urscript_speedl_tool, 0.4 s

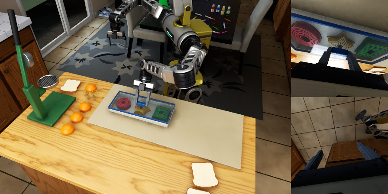R -211 821 1393, 0 100 0, 96 0 -28, 110. L -26 835 821, -15 87 -48, 94 -3 -35, 50. Base. Camera 1843, 0 69 72, 100 1 0

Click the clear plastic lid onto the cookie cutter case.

speedl(in_tool([0.000, 0.000, 0.000, 0.00, 0.00, 0.00]), a=5) # right
rq_move(1) # right
speedl(in_tool([0.007, 0.001, 0.013, 0.05, -0.02, 0.00]), a=5) # left
rq_move(164) # left
set_base([0.000, 0.000, 0.000])
